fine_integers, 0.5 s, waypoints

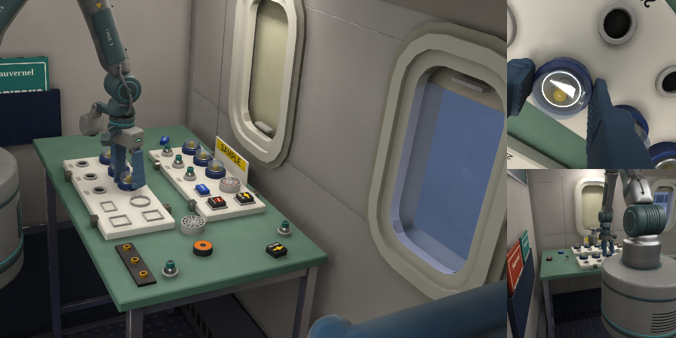R 429 15 39, -1 -1 -100, -42 91 0, 57. Base. Camera -18 -1403 755, 47 78 -41, 88 -47 9
42879,1477,3947,6673,-30551,54,5668,0,0,0

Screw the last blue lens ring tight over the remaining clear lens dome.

46112,962,3905,-11861,-29095,-41,5231,18,21,-8
